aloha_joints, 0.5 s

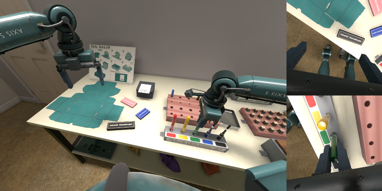R joints 107 77 -112 128 -91 84 167, 342 -313 127, 0 0 -100, 89 -45 0, 13. L joints 108 30 -92 83 -75 99 -126, 506 139 281, 0 0 -100, 0 -100 0, 110. Torso joints 335. Base. Camera 113 -16 514, 76 -14 -64, -19 -98 0
[1.885, 0.520, -1.600, 1.441, -1.316, 1.730, -2.203, 1.00, 1.869, 1.351, -1.957, 2.234, -1.581, 1.459, 2.911, 0.12, 0.335, 0.000, 0.000, 0.000]

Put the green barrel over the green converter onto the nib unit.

[1.885, 0.521, -1.600, 1.442, -1.316, 1.730, -2.203, 1.00, 1.868, 1.351, -1.958, 2.236, -1.588, 1.462, 2.916, 0.26, 0.335, 0.000, 0.000, 0.000]
